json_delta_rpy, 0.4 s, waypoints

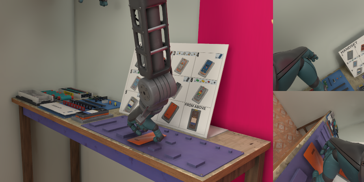R 239 -442 6, 50 0 -87, 0 100 0, 35, tips 15 12 111, 15 81 112, 6 44 74, -10 40 66. L 340 -21 445, 0 0 -100, -100 0 0, 96, tips 15 12 123, 21 -106 124, 4 -106 125, -13 -107 122. Base. Camera -343 -997 296, 68 71 -18, 73 -69 2

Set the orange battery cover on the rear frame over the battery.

{"right": {"position": {"x": 0.2, "y": -0.1, "z": 0.5}, "grip": 0.29, "thumb": {"thumb_x": 1.0, "thumb_y": 5.0, "thumb_z": -4.0}, "index": {"index_x": 1.3, "index_y": -5.1, "index_z": -4.9}, "middle": {"middle_x": 0.0, "middle_y": 0.1, "middle_z": -0.2}, "ring": {"ring_x": -0.1, "ring_y": 0.7, "ring_z": -0.7}}, "left": {"position": {"x": 0.2, "y": 0.0, "z": -0.1}}, "base": {"forward": -0.1, "left": 0.0, "turn_left": 0.0}}
